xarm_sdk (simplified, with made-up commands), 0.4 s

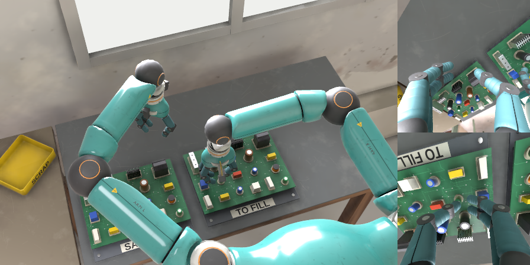R 419 127 60, 1 -2 -100, 4 100 -2, 11, tips 0 -14 145, 12 14 146, -12 14 147. L 566 275 131, -1 0 -100, -62 -79 0, 38, tips 0 28 146, 12 -27 147, -12 -27 147. Base. Camera -244 326 1289, 55 -12 -83, -20 -98 1
right.set_servo_cartesian([419.3, 126.8, 60.0, -178.9, 0.4, 177.6])
right.set_gripper_position(75)
right.move_thumb(0.0, -14.1, 144.8)
right.move_index(11.5, 14.0, 146.4)
right.move_middle(-11.5, 14.2, 146.6)
left.set_servo_cartesian([565.8, 275.4, 130.5, 179.8, 0.2, -38.2])
left.set_gripper_position(257)
left.move_thumb(0.0, 28.4, 145.6)
left.move_index(11.5, -26.7, 147.0)
left.move_middle(-11.5, -26.9, 146.7)
base.move(0.0, 0.0, 0.0)

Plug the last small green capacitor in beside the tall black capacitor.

right.set_servo_cartesian([419.9, 127.2, 57.4, -179.4, 0.5, 177.5])
right.set_gripper_position(131)
right.move_thumb(0.0, -21.4, 147.9)
right.move_index(11.5, 15.6, 146.4)
right.move_middle(-11.5, 15.7, 146.6)
left.set_servo_cartesian([566.3, 275.9, 130.1, 179.7, 0.2, -38.2])
left.set_gripper_position(260)
left.move_thumb(0.0, 28.5, 146.1)
left.move_index(11.5, -26.9, 146.9)
left.move_middle(-11.5, -27.5, 146.6)
base.move(0.3, 0.0, 0.0)
